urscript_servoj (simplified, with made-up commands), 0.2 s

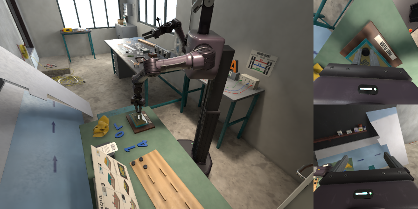R joints -12 59 61 145 -73 -9 -73, 451 -313 588, 93 23 -29, 23 -97 -2, 110. L joints 81 2 -127 67 -52 5 -132, 488 23 72, 0 0 -100, -93 36 0, 23. Torso joints 889. Base. Camera 334 1091 878, 0 -82 -57, -100 -2 2
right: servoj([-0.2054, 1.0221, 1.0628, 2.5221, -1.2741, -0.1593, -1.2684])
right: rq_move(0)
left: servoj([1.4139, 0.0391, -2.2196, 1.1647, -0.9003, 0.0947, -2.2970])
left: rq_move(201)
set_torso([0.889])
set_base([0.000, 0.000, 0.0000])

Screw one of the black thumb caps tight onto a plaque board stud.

right: servoj([-0.2046, 1.0251, 1.0618, 2.5228, -1.2737, -0.1597, -1.2654])
left: servoj([1.4355, 0.0223, -2.2657, 1.1728, -0.8671, 0.1245, -2.4429])
left: rq_move(177)
set_base([0.000, 0.000, -0.0001])
